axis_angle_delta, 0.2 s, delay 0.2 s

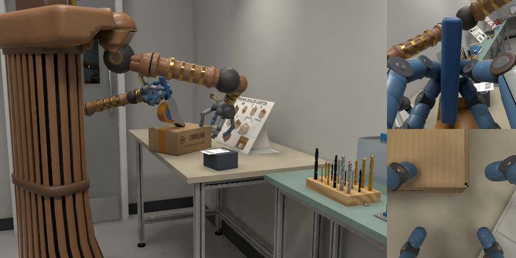R 742 -202 111, -3 53 -85, 71 -59 -39, 121, tips 0 -70 178, 69 0 179, 0 70 179, -69 0 179. L 502 -79 327, -9 -98 17, -89 15 43, 22, tips 0 23 178, 22 -5 177, 10 -19 175, -16 7 174. Base. Camera -984 -1581 467, 74 65 -16, 66 -75 0

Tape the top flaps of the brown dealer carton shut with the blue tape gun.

right position: -2.9 -0.1 -0.9; rotation: -0.83 -0.56 0.02 2.2; gripper: 10.6; thumb: 0.0 0.9 0.0; index: 0.0 0.0 0.1; middle: 0.0 0.0 0.0; ring: 0.0 0.0 0.0
left position: 0.3 0.1 -0.4; rotation: 0.57 0.73 0.37 0.8; gripper: 0.7; thumb: 0.0 -1.9 -1.1; index: -2.6 0.5 -1.6; middle: -0.9 2.0 -1.3; ring: 1.7 -0.7 -1.1
base: 2.7 0.0 0.0
